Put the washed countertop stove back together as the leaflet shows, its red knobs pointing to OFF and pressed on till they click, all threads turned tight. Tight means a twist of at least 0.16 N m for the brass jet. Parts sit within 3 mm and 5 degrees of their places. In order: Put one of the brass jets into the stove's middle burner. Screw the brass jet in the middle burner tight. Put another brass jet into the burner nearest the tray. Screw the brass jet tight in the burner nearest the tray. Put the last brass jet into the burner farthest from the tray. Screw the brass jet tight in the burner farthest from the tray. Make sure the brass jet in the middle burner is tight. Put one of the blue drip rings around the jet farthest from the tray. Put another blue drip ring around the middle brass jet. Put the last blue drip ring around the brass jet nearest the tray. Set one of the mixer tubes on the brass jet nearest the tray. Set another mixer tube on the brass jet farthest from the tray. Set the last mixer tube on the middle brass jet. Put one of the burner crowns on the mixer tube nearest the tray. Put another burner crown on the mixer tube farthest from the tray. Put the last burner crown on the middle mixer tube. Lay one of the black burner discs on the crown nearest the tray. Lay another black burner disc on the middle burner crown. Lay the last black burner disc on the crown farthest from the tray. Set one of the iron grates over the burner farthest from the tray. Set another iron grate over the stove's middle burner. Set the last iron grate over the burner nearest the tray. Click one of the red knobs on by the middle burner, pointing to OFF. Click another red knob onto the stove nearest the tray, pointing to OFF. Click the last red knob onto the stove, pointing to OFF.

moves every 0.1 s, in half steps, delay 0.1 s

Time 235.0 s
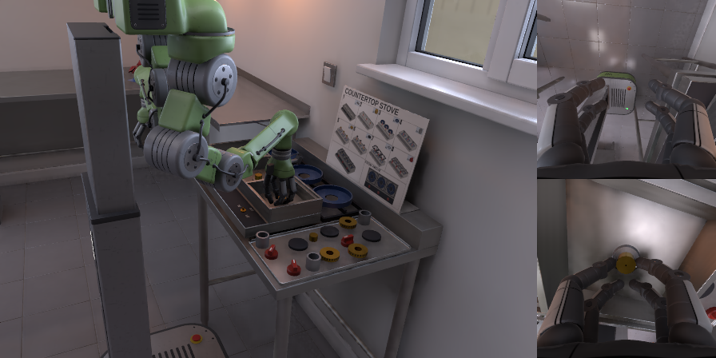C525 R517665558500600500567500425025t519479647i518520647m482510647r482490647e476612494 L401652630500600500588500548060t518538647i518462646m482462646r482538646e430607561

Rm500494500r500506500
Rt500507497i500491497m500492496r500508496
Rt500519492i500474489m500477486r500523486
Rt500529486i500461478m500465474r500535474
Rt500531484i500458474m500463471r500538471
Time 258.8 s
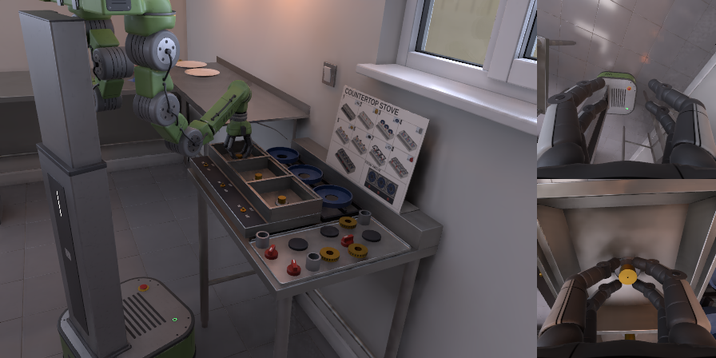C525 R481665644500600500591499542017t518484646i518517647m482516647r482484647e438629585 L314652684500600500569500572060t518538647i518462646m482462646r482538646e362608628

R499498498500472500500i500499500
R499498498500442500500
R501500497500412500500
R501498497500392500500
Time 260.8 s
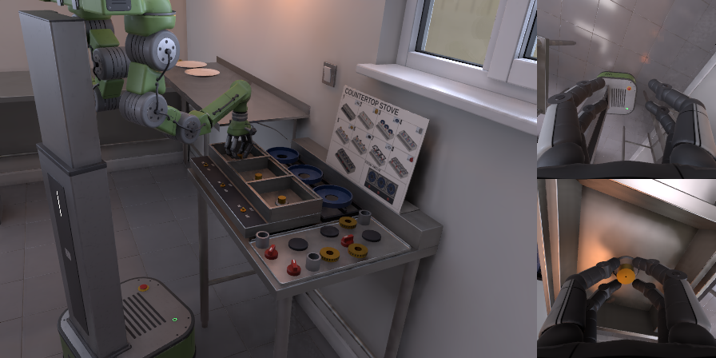C525 R481665644500600499445499417016t518484646i518516647m482516647r482484647e437615582 L314652684500600500569500572060t518538647i518462646m482462646r482538646e362608628

R499498498500382500500
R501500497500380500500
R499498498500380500500
R499498498500380500500
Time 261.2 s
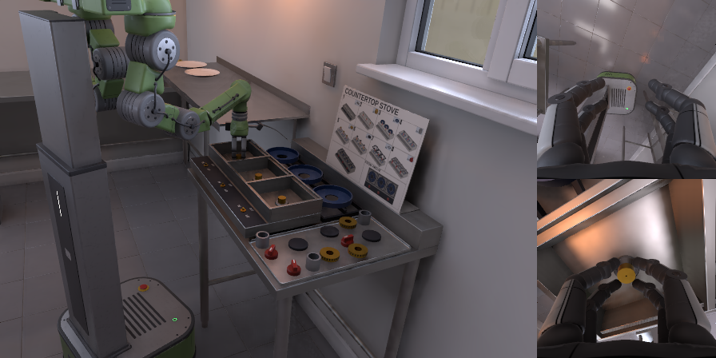C525 R481665644500600499526499404016t518484646i518516647m482516647r482484647e436612582 L314652684500600500569500572060t518538647i518462646m482462646r482538646e362608628

R499498498503380501500
R501500497501384502500
R501498497500400500500
R499498498500422500500t500502500i500497500m500497500r500504500
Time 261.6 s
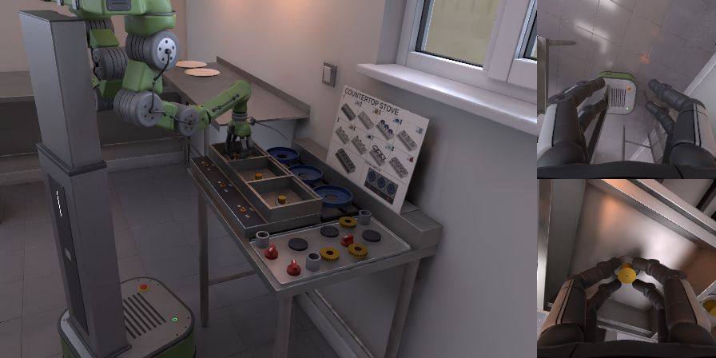C525 R481665644500600500589500455016t518484646i518516647m482516647r482484647e436608582 L314652684500600500569500572060t518538647i518462646m482462646r482538646e362608628

R499500498500456500500t500505500i500495500m500495500r500506500
R499500498502484499500m500495500
Rt500505500i500495500m500495500r500506500
R499498498500500500500t500505500i500495500m500495500r500506500
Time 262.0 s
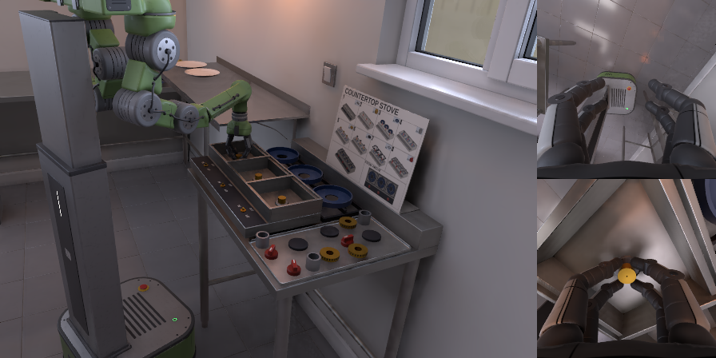C525 R481665644501600500598499481008t518488646i518512647m482512647r482489647e435608581 L314652684500600500569500572060t518538647i518462646m482462646r482538646e362608628

Ri500495500m500495500r500506500
Rt500505500i500500499m500495500
Rt500501499i500497498m500498499r500503498
Rt500504498i500492497m500493497r500508496
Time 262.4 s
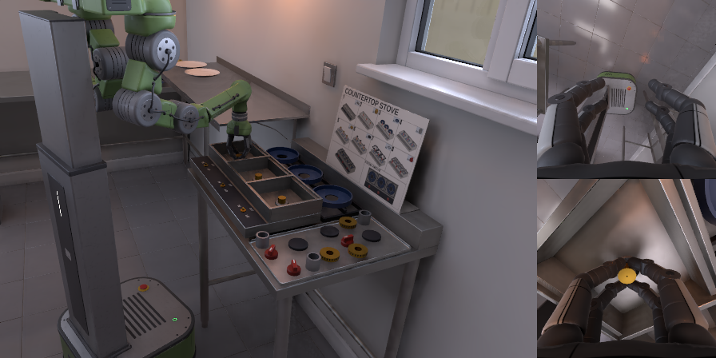C525 R481665644500600500598499481001t519493647i518510646m482508647r482494647e436608581 L314652684500600500569500572060t518538647i518462646m482462646r482538646e362608628

hold
Rt500504498i500491497m500493496r500508496
Rt500505498i500491496m500492496r500509496
Rm500492496
Ri500491496m500491496r500510496
hold
R499498498500504500500
R499498498500528500500
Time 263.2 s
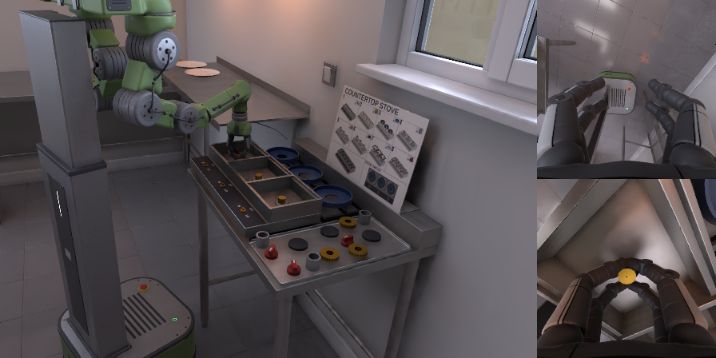C525 R481665644500600500598500480000t519494646i518507646m482507646r482495647e436608581 L314652684500600500569500572060t518538647i518462646m482462646r482538646e362608628

R498498497500558500500
R498500497500588500500t500505498i500491496r500510495
R498500497500608500500m500490496
R498498497500618500500t500506497i500490496m500489495r500511495
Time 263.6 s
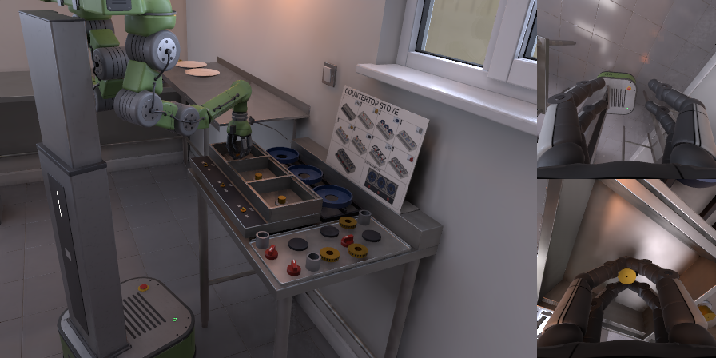C525 R481665644500600500572500431000t519494646i518506646m482507646r482496646e436610582 L314652684500600500569500572060t518538647i518462646m482462646r482538646e362608628

R498498497500620500500t499507497i500489495m500488495r500512494
R498500497500620500500m500487494r500513494
R498498497500620500500
R498498497500620500500t500508496i500489495
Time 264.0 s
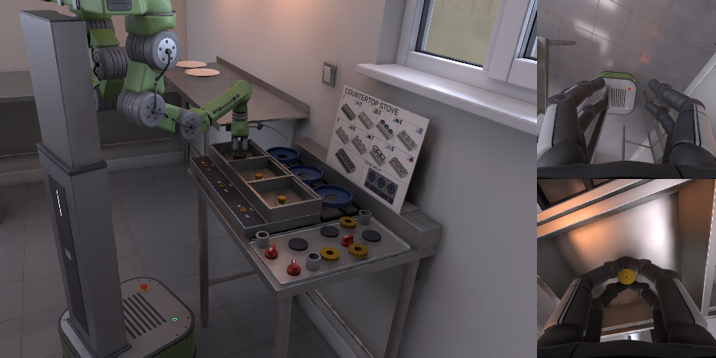C525 R481665644500600500495500400000t519494646i518505646m482507646r482496646e436614582 L314652684500600500569500572060t518538647i518462646m482462646r482538646e362608628

R497498499500618500500m500487494
R497498499500618500500
R497498499499620498500
R499498498499620498500
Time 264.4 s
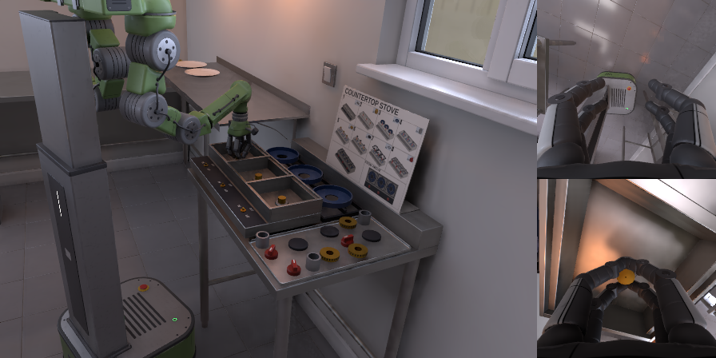C525 R481665644500600500415500447000t519495645i518502645m482507646r482496646e437618583 L314652684500600500569500572060t518538647i518462646m482462646r482538646e362608628

R500498500500620500500
R499498498500618500500
R499498498500618500500
R499498498500620500500
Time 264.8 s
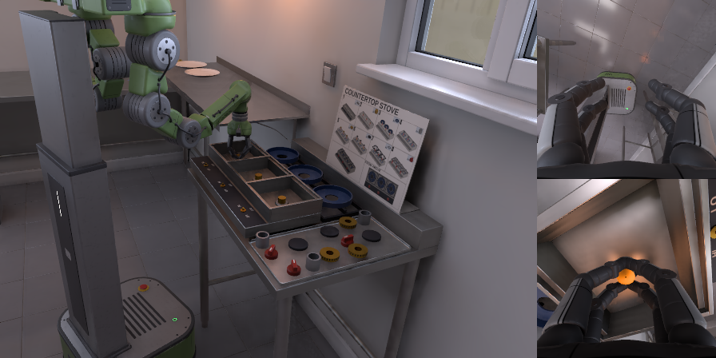C525 R481665644500600500404500528000t519495645i518503645m482507646r482496646e437621583 L314652684500600500569500572060t518538647i518462646m482462646r482538646e362608628

R501500497500620500500
R501500497500620500500
R499498496500618500500
R498498497500618500500
